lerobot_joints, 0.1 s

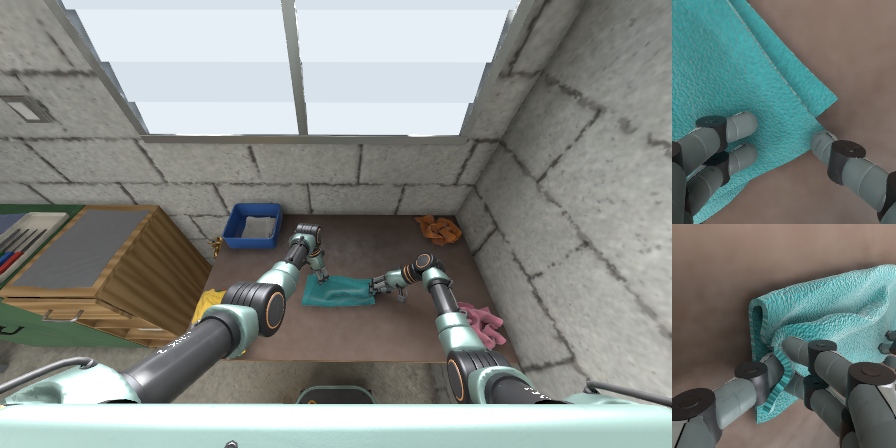R joints 13 6 63 47 -81 -101, 475 -139 30, 0 64 -76, 1 76 64, 0, tips 0 -7 146, 12 6 148, -12 3 147. L joints 37 -14 32 -7 -75 -134, 542 71 22, -9 -7 -99, 81 57 -11, 35, tips 0 26 145, 12 -25 147, -12 -25 147. Torso joints 909. Base. Head 0 50. Camera 131 -1 826, 64 0 -77, 0 -100 0
{"right_j1.pos": 13.4, "right_j2.pos": 6.1, "right_j3.pos": 62.6, "right_j4.pos": 46.7, "right_j5.pos": -81.1, "right_j6.pos": -100.7, "right_grip.pos": 0, "right_thumb_x.pos": 0.0, "right_thumb_y.pos": -7.2, "right_thumb_z.pos": 145.7, "right_index_x.pos": 11.5, "right_index_y.pos": 6.3, "right_index_z.pos": 148.0, "right_middle_x.pos": -11.5, "right_middle_y.pos": 2.7, "right_middle_z.pos": 146.7, "left_j1.pos": 37.1, "left_j2.pos": -14.4, "left_j3.pos": 32.3, "left_j4.pos": -7.1, "left_j5.pos": -74.8, "left_j6.pos": -133.6, "left_grip.pos": 27, "left_thumb_x.pos": 0.0, "left_thumb_y.pos": 26.3, "left_thumb_z.pos": 145.2, "left_index_x.pos": 11.5, "left_index_y.pos": -25.4, "left_index_z.pos": 146.7, "left_middle_x.pos": -11.5, "left_middle_y.pos": -25.3, "left_middle_z.pos": 146.8, "t1.pos": 908.9, "forward.pos": 0.0, "left.pos": 0.0, "turn_left.pos": 0.0, "pan.pos": 0.0, "tilt.pos": 50.1}

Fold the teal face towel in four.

{"right_j1.pos": 13.5, "right_j2.pos": 6.1, "right_j3.pos": 62.5, "right_j4.pos": 46.7, "right_j5.pos": -81.0, "right_j6.pos": -100.8, "right_grip.pos": 0, "right_thumb_x.pos": 0.0, "right_thumb_y.pos": 25.2, "right_thumb_z.pos": 124.0, "right_index_x.pos": 11.5, "right_index_y.pos": -22.5, "right_index_z.pos": 131.1, "right_middle_x.pos": -11.5, "right_middle_y.pos": -22.9, "right_middle_z.pos": 131.7, "left_j1.pos": 37.7, "left_j2.pos": -14.3, "left_j3.pos": 30.4, "left_j4.pos": -7.0, "left_j5.pos": -73.7, "left_j6.pos": -133.4, "left_grip.pos": 27, "left_thumb_x.pos": 0.0, "left_thumb_y.pos": 25.6, "left_thumb_z.pos": 145.2, "left_index_x.pos": 11.5, "left_index_y.pos": -24.6, "left_index_z.pos": 146.6, "left_middle_x.pos": -11.5, "left_middle_y.pos": -24.4, "left_middle_z.pos": 146.7, "t1.pos": 908.8, "forward.pos": 0.1, "left.pos": -0.1, "turn_left.pos": 0.0, "pan.pos": 0.0, "tilt.pos": 50.0}
